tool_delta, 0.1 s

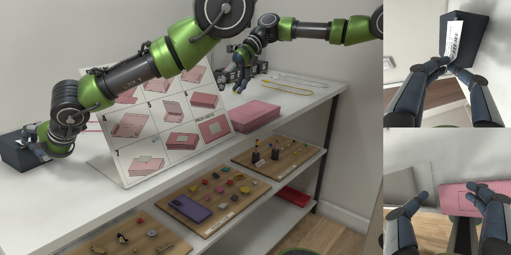R 134 306 1039, -35 94 0, 68 25 69, 72, tips 0 -45 145, 12 44 147, -12 44 147. L -398 342 690, -78 31 54, 25 95 -19, 0, tips 0 8 145, 12 -3 146, -12 -6 147. Base. Camera 429, 0 40 92, 100 0 0

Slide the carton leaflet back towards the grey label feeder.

R500500500500500500499t500500500i500500500m500500500 L499494498501500500500t500486492i500508496m500514493 B500500500
